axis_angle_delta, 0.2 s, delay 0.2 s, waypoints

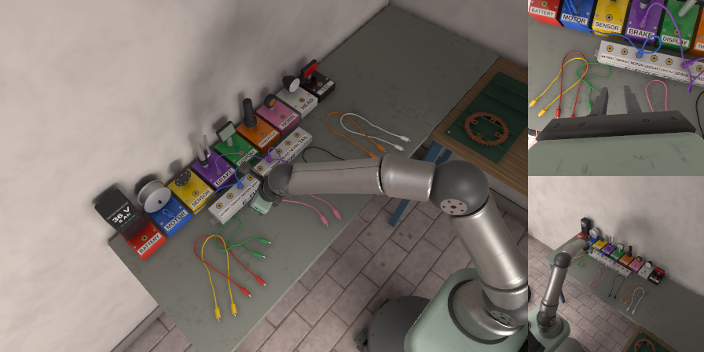R 672 204 164, 42 13 -90, 30 -95 1, 28. Camera 277 479 1117, 39 -32 -86, -72 -69 -7

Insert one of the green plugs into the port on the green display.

position: -4.9 3.5 -8.6; rotation: -0.33 0.94 0.09 43.1
